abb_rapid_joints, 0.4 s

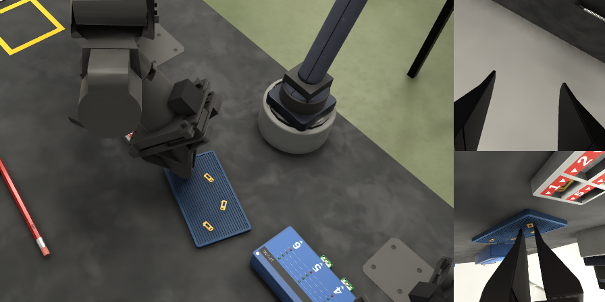R joints 52 -2 135 31 51 -67, 174 -32 871, -36 57 -74, -83 -56 -3, 13. L joints -17 -57 150 29 57 4, 285 269 997, 84 -32 -44, 17 92 -35, 75. Camera 437 245 1457, -45 -36 -82, -73 67 10
T_ROB_R: MoveAbsJ [51.8,-2.1,134.6,30.8,50.9,-66.7], vmax, fine, tool0;
T_ROB_R: g_MoveTo 13.0;
T_ROB_L: MoveAbsJ [-17.3,-56.9,149.7,28.8,56.6,3.9], vmax, fine, tool0;
T_ROB_L: g_MoveTo 75.0;

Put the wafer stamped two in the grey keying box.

T_ROB_R: MoveAbsJ [51.8,-1.7,134.6,30.6,50.9,-64.8], vmax, fine, tool0;
